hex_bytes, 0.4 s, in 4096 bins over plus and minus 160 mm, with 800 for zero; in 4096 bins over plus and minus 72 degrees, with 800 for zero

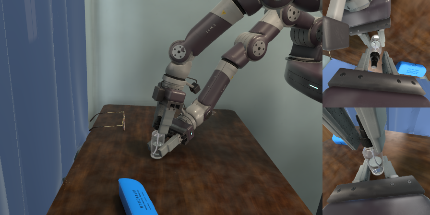R 9 403 759, -66 35 -67, -71 0 70, 38. L 16 331 758, -22 97 -9, 39 0 -92, 36. Camera 432, 2 34 94, 100 -5 0

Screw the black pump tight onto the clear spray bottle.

800800800800800800A3E7F97FB80276F7FA5B1C1B
